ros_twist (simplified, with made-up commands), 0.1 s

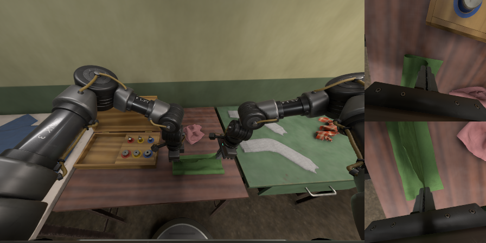R 449 -185 61, -1 21 -98, 100 4 0, 2. L 438 37 57, 0 0 -100, 100 4 0, 2. Base. Head 0 45. Camera 132 0 632, 71 0 -71, 0 -100 0

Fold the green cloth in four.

right_twist: {linear: {x: 0.053, y: 0.003, z: -0.084}, angular: {x: -0.10, y: -0.02, z: 0.00}}
right_gripper: {position: 0.000}
left_twist: {linear: {x: 0.048, y: 0.006, z: -0.075}, angular: {x: 0.00, y: 0.00, z: 0.00}}
left_gripper: {position: 0.000}
cmd_vel: {linear: {x: 0.000, y: 0.000}, angular: {z: 0.00}}
head: {pan: 0.00, tilt: 0.00}
